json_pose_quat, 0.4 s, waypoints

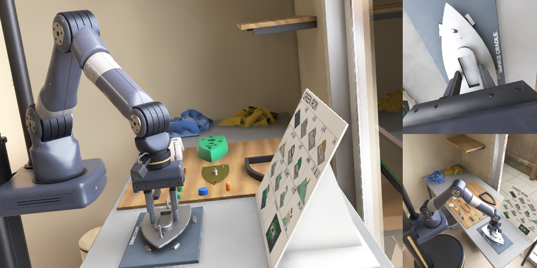R 420 -402 842, 0 1 -100, -100 1 0, 39. Base. Camera 591 -1496 1269, -6 97 -22, 99 3 -12
{"arm": {"position": [0.420, -0.402, 0.842], "rotation": [0.004, -0.704, 0.710, 0.001], "gripper": 0.039}, "base": [0.000, 0.000, 0.000]}

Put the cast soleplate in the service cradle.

{"arm": {"position": [0.420, -0.402, 0.837], "rotation": [0.005, -0.707, 0.707, -0.003], "gripper": 0.028}}
